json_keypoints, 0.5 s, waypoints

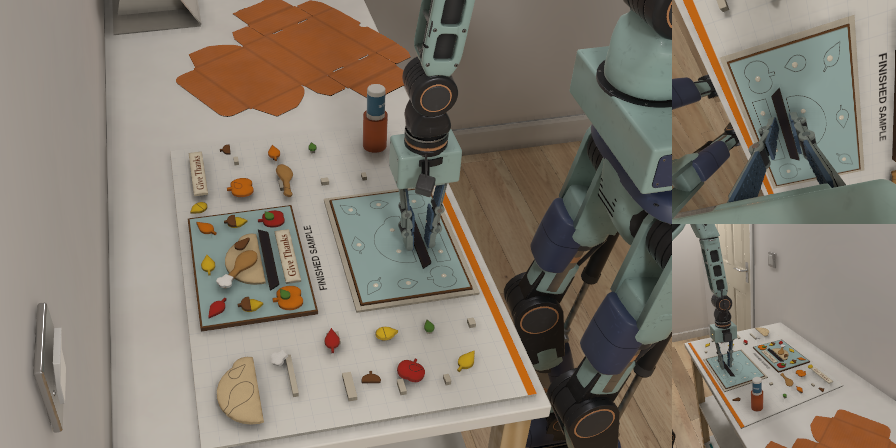R 373 17 35, 0 0 -100, 100 0 0, 22. Base. Camera 711 1060 1018, -14 -74 -66, -98 20 -1
{"arm": {"points": [373.3, 17.4, 155.5, 351.8, 17.3, 35.6, 394.0, 17.1, 35.4]}, "base": [0.0, 0.0, 0.000]}

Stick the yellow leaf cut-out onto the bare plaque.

{"arm": {"points": [373.2, 21.9, 181.7, 351.6, 22.2, 61.8, 393.9, 21.2, 61.6]}, "base": [-0.1, -0.1, 0.000]}
